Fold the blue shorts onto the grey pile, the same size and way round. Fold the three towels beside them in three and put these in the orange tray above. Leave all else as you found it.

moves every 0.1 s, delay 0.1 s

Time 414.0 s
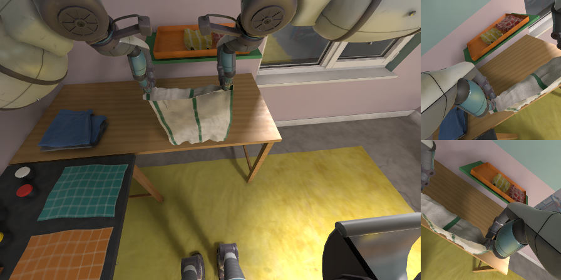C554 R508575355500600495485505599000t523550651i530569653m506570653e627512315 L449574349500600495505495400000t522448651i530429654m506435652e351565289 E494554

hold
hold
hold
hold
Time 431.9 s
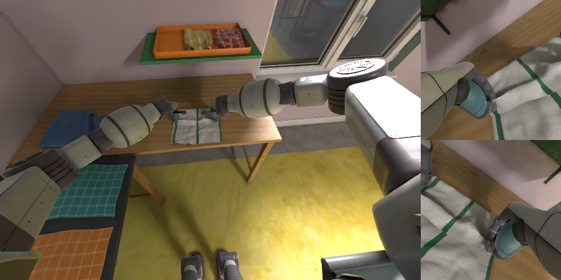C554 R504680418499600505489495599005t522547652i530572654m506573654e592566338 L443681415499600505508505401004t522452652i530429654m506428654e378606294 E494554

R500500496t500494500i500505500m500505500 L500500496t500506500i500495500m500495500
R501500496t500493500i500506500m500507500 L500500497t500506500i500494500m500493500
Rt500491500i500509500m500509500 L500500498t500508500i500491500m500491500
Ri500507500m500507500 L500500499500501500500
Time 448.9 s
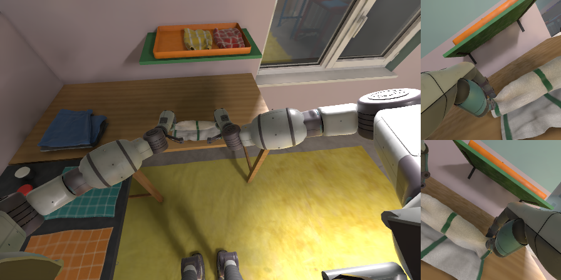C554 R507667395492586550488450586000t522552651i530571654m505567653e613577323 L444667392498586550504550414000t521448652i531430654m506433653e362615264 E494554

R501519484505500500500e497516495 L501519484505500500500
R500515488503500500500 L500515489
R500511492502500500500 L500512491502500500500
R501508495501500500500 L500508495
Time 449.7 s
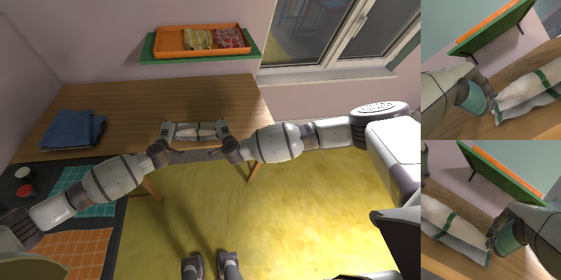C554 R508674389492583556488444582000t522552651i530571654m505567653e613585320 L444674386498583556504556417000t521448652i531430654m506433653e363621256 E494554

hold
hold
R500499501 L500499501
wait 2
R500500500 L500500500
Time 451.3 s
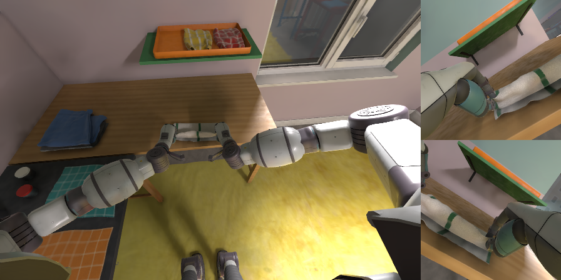C554 R508676385491582557488443581000t522552651i530571654m505567653e613587319 L444676382497582557503557418000t521448652i531430654m506433653e363622253 E494554

R500506493501500500500 L500507492502500500500
R501506494 L500506494
R501506495501500500500 L501507495
R500504497501500500500 L501505497
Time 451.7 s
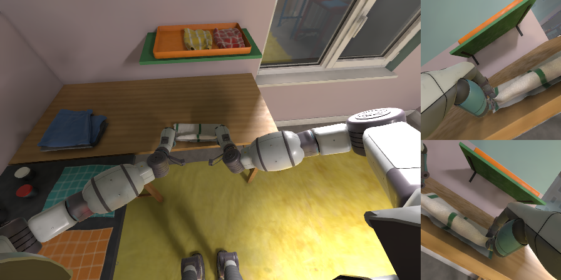C554 R508679382491581558488442580000t522552651i530571654m505567653e613589318 L445679379498581559503559419000t521448652i531430654m506433653e363624250 E494554

R500503498
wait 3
Rt502521491i499483493m501495498 Lt503478490i499517493m500506497
Rt501509497i500491497m501500500 Lt502490496i499509497m500501499
Rt500495501i500500499m501505502 Lt501504501i499500500m500496501
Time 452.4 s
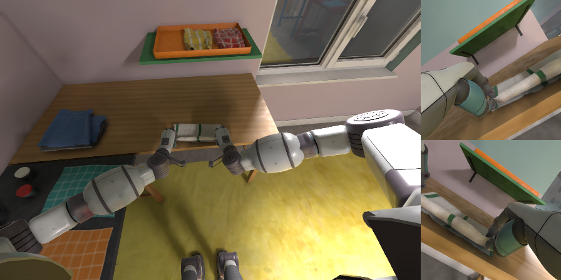C554 R508680381491581558488441580000t522552651i529571654m505568653e613590318 L445680378498581559503559419000t521448652i531430654m506433653e364624249 E494554

Rt499490502i500503501m500506502 Lt500509501i499496500m500494501
Rt499489502m500505501 Lt501510502
Rt500493501i500503501 Lt500507501m500497501
Ri500502500m500502500 L500500499t500504501i500497501m500497501
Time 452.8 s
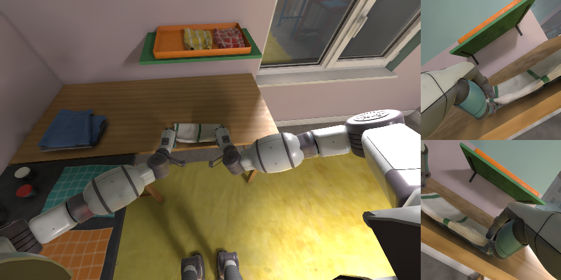C554 R508680381491581558488441580009t521544653i530573655m506573655e613590318 L445680378498581559503559419008t521456653i530427654m506427654e364624249 E494554

Rt500497500i500504500m500504500 Lt500503500i500496500m500496500
Rm500503500 Li500497500
hold
hold
hold
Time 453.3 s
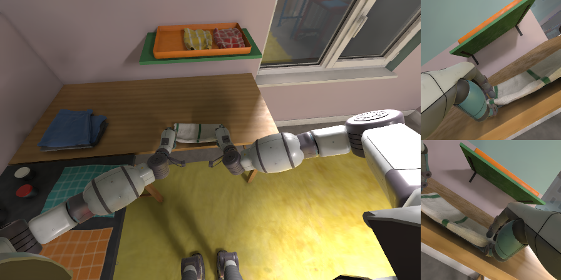C554 R508680381491581558488441580018t521539653i530578655m506577655e613590318 L445680378498581559503559419018t521461653i530423654m506423654e363624249 E494554

Rt500497500i500502500m500503500 Lt500504500i500497500m500497500
R500499499t500496500i500504500m500504500 Li500496500m500496500
hold
hold
hold
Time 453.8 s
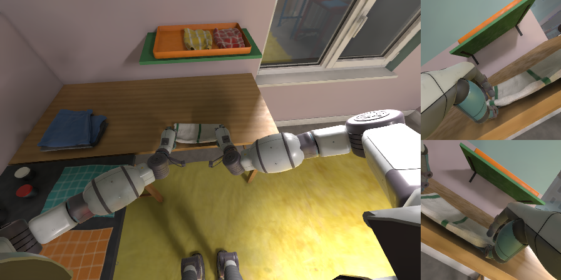C554 R508680381491581558488441580026t521535653i530581655m506581655e613590317 L445680378498581559503559419025t521465653i530419654m506419654e363624249 E494554

L500500499
hold
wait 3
R501499497 L501499497e499498500
R502498492 L501498493e497498498
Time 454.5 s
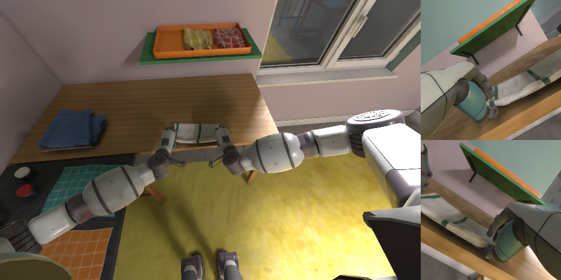C554 R508680381491581558488441580026t521535653i530581655m506581655e613590317 L445680378498581559503559419025t521465653i530419654m506419654e363624249 E494554

R502496489 L501495489e495497496
R502494486499500500500 L500493486499499500500e494496494
R503486488498500499500 L499486487499499500500e491492495
R504481489497500499500 L498481488498500500500
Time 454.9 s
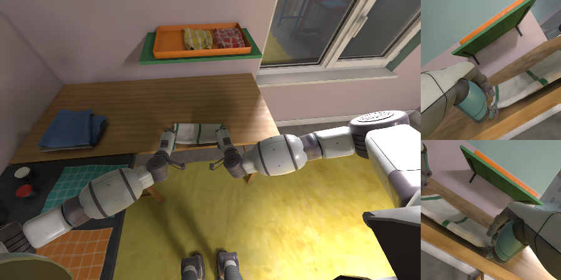C554 R509678377491581558488441580026t521535653i530581655m506581655e615590316 L445678374497581558504559419026t521465653i530419654m506419654e362623247 E494554

R504481493495498499500e513482500 L497481490496500500500
R502480498493496499500e513476502 L494479494494500500500
R502478503491494498500e514469503 L493477498493500500500
R503480505490493498500 L492478499493500500500
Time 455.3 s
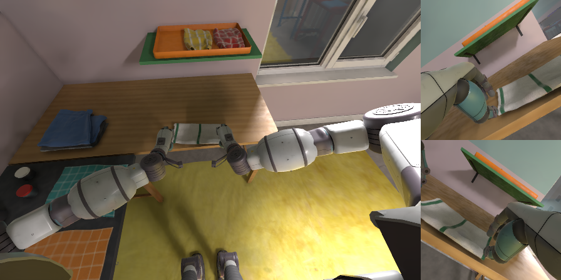C554 R510671374491585553485447583026t521535653i530581655m506581655e620583316 L444671370497584555504555416026t521465653i530419654m506419654e357618247 E494554

R504482506490493498500 L493481499493500500500
R503484506491493498500 L492482500494500500500
R503486507493494498500 L494485502495500500500
R502490506495496499500 L495489502
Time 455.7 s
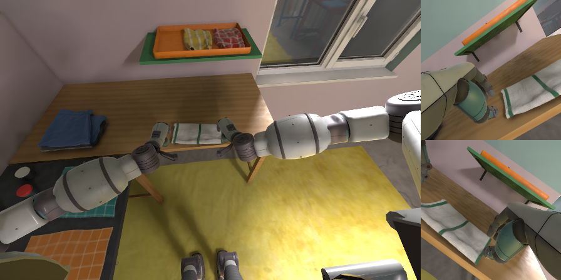C554 R512663376489591539475459588026t521535653i530581655m506581655e625572317 L440662369497589546504546411026t521465653i530419654m506419654e352611249 E494554

R501495504497498500500 L497495501498500500500
hold
hold
hold
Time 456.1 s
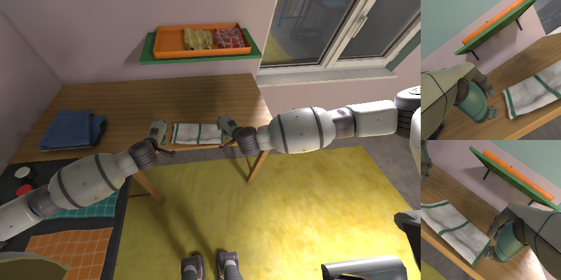C554 R512661377489593536472463588026t521535653i530581655m506581655e627567317 L439660369497590544504544410026t521465653i530419654m506419654e351609250 E494554

R500499501499498500500 L499498501
R500498502498495499500t500499500m500501500e502490502 L498496501
R500497505498491498500i500501500 L496494500499500499500
R499498506497489498500 L495494500498500499500
R499498507496487498500t500498500i500502500m500502500 L493491500498500500500
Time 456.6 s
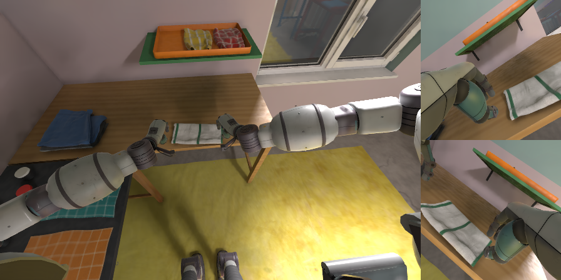C554 R512661377488593534468464588027t521534653i530582655m506582655e627564317 L439659369497590544504544410026t521465653i530419654m506419654e350608250 E494554

R498498507495485497500t500499500i500501500m500501500e499476505 L493491500498500500500
R497497508495484497500t500497500i500503500m500503500e496473508 L493491500497499500500
R497497509494484497500t500499500i500501500m500501500 L493491501497499499500
R497500508494484497500t501496500i500503500m500503500 L493492500
